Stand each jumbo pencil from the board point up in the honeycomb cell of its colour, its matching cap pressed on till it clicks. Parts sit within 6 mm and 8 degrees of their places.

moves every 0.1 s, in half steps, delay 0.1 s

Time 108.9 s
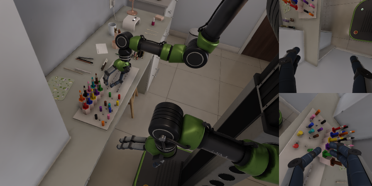C548 R479669411455573448428436473020t500481645i512518647m488518647e571606407 L517646308455588514584547473126t500575645i512426647m488426647e609590279

R493512499572420481500
R494516498571420482500
R494526498568424483500
R493536499563428483500
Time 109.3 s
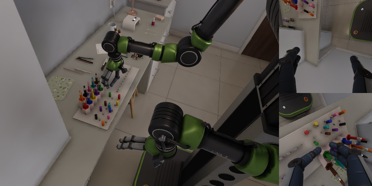C548 R479672411485594469449466421020t500481645i512518647m488518647e563604404 L517646308455588514584547473126t500575645i512426647m488426647e609590279

R496548499549444487500
R497554500531464492500
R500546500517482496500
hold
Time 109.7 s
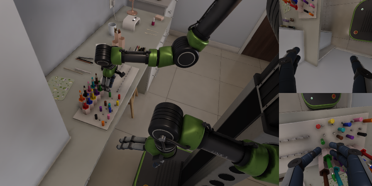C548 R478679411496599487468486406020t500481645i512518647m488518647e559603401 L517646308455588515584547473126t500575645i512426647m488426647e609590279

hold
hold
hold
hold
